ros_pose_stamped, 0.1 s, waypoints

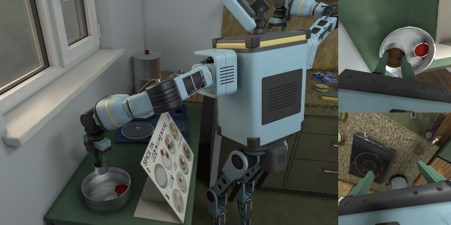R 354 -507 454, 0 0 -100, 0 100 0, 110. L 82 737 138, 0 0 -100, -91 -41 0, 32. Base. Camera -797 912 832, 77 -43 -48, -49 -87 0
right_pose: {position: {x: 0.3537, y: -0.5072, z: 0.4544}, orientation: {x: -0.001, y: -1.000, z: 0.000, w: 0.000}}
right_gripper: {position: 0.1100}
left_pose: {position: {x: 0.0819, y: 0.7372, z: 0.1380}, orientation: {x: 0.839, y: -0.544, z: -0.001, w: 0.002}}
left_gripper: {position: 0.0322}
base: {forward: 0.0000, left: 0.0000, turn_left: 0.000}

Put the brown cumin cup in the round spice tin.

right_pose: {position: {x: 0.3534, y: -0.5073, z: 0.4545}, orientation: {x: -0.001, y: -1.000, z: 0.001, w: -0.001}}
left_pose: {position: {x: 0.0295, y: 0.7765, z: 0.1372}, orientation: {x: 0.839, y: -0.544, z: -0.002, w: 0.002}}
left_gripper: {position: 0.0423}
base: {forward: 0.0006, left: 0.0001, turn_left: -0.001}
